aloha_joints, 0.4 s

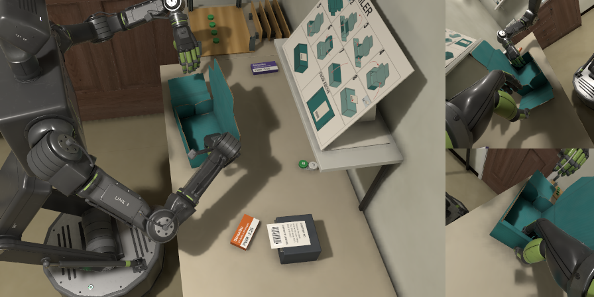R joints 40 29 -39 88 75 -82 -53, 470 -109 29, 0 0 -100, 3 100 0, 3, tips 16 40 122, 22 58 124, 4 59 124, -13 59 121, -27 59 109. L joints 46 44 -28 82 102 -93 -66, 480 237 146, -1 -23 -97, 0 97 -23, 49, tips 15 -14 125, 21 -76 126, 4 -80 125, -13 -80 121, -27 -82 109. Torso joints 397. Base. Camera 204 -891 1184, 22 56 -80, 94 -33 2
[0.802, 0.773, -0.481, 1.427, 1.788, -1.616, -1.147, 0.51, 0.015, -0.014, 0.125, 0.021, -0.076, 0.126, 0.004, -0.080, 0.125, -0.013, -0.080, 0.121, -0.027, -0.082, 0.109, 0.698, 0.502, -0.681, 1.538, 1.311, -1.430, -0.922, 0.04, 0.016, 0.040, 0.122, 0.022, 0.058, 0.124, 0.004, 0.059, 0.124, -0.013, 0.059, 0.121, -0.027, 0.059, 0.109, 0.397, 0.000, 0.000, 0.000]

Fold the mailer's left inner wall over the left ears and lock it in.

[0.814, 0.827, -0.458, 1.271, 1.796, -1.702, -1.306, 0.42, 0.015, -0.020, 0.124, 0.021, -0.072, 0.125, 0.004, -0.074, 0.125, -0.013, -0.076, 0.121, -0.027, -0.076, 0.109, 0.692, 0.500, -0.687, 1.528, 1.304, -1.425, -0.927, 0.00, 0.019, 0.070, 0.107, 0.020, 0.042, 0.118, 0.004, 0.052, 0.121, -0.012, 0.057, 0.120, -0.027, 0.057, 0.108, 0.397, 0.000, 0.000, 0.000]
